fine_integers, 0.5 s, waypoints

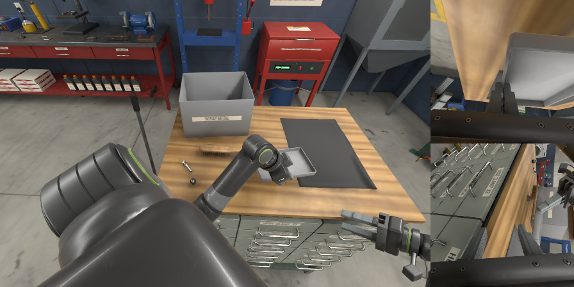R 560 -42 1034, -15 89 -44, -8 43 90, 52. L 535 161 1079, 54 -35 -76, 55 84 0, 3. Camera 111 60 1618, 46 51 -73, 74 -67 0
55963,-4218,103436,2262,-25800,-16190,5222,53520,16098,107935,7001,23517,-2520,251

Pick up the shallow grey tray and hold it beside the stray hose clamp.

49595,901,105216,2821,-22032,-19706,5222,42444,13251,107611,11036,22277,-3941,0
